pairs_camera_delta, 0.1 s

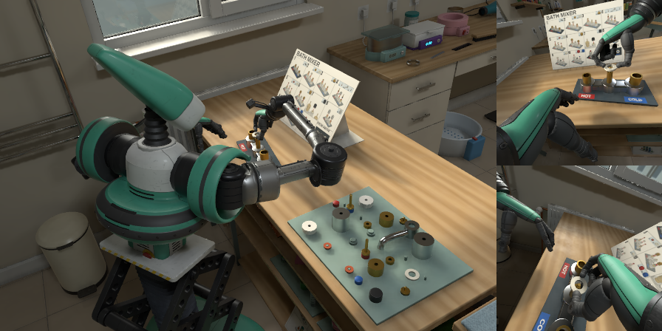R 33 -112 1575, -23 81 54, -21 -58 79, 17, tips 18 25 106, 17 68 108, 6 45 64, -10 42 58, -21 41 52. L -136 -88 1615, 44 86 26, -69 51 -51, 96, tips 15 12 123, 21 -106 124, 4 -106 125, -13 -107 122, -28 -104 102. Base. Camera 927, -10 -81 -58

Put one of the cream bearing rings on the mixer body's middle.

R: position x=+1 y=+7 z=+5 grip=-15 thumb thumb_x=+0 thumb_y=+3 thumb_z=-2 index index_x=+1 index_y=-4 index_z=-2 middle middle_x=+0 middle_y=+0 middle_z=+0 ring ring_x=+0 ring_y=+0 ring_z=+0 little little_x=+1 little_y=-1 little_z=+1 | L: position x=+0 y=+0 z=+0 | base forward=+0 left=+0 turn_left=+0.0
